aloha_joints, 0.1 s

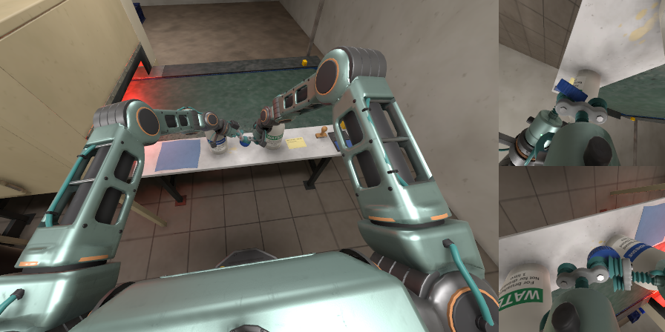R joints 114 -1 11 80 -11 -20 5, 654 -95 127, 20 35 -92, -10 94 33, 0. L joints 101 -5 15 59 -36 -23 -49, 671 -53 147, 12 -73 -67, 97 23 -8, 40. Torso joints 697. Camera 120 -9 726, 55 -7 -83, -13 -99 0
[1.758, -0.079, 0.258, 1.025, -0.621, -0.410, -0.859, 1.00, 1.988, -0.014, 0.186, 1.397, -0.185, -0.355, 0.085, 0.00, 0.697]

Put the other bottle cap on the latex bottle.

[1.756, -0.097, 0.252, 0.980, -0.603, -0.498, -0.830, 1.00, 1.997, -0.024, 0.179, 1.405, -0.172, -0.352, 0.087, 0.00, 0.697]
